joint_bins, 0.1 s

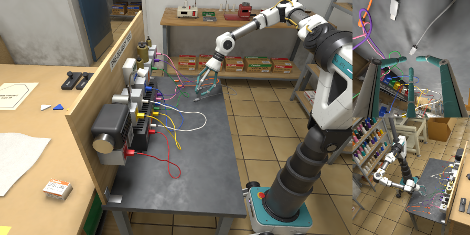R joints 33 96 -56 108 -78 36 62, 474 -406 66, 43 27 -86, -53 85 0, 32, tips 0 -22 200, 20 11 200, -20 11 199. Torso joints 352. Base. Camera 561 629 740, 3 -77 -64, -100 -4 1

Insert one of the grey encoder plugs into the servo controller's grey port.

127 128 126 126 131 126 122 48 128 127 128 129 129 128 127 129 128 128 128 128 128
